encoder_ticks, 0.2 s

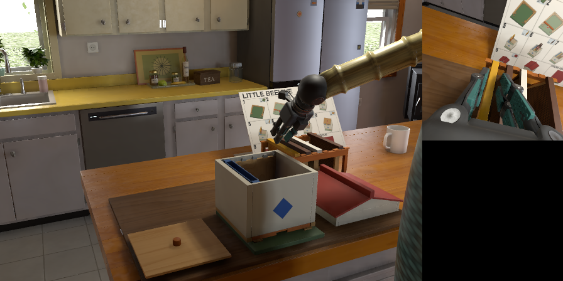R joints 117 37 52 105 60 51 83, 891 -163 176, 67 0 -74, -1 -100 0, 27. Torso joints 770. Base. Camera -205 550 567, 88 -37 -30, -39 -92 -1
3381,2471,2642,3240,2734,2623,2995,27,770,0,0,2048

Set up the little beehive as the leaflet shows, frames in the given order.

3370,2470,2640,3240,2718,2620,3007,27,770,0,0,2048
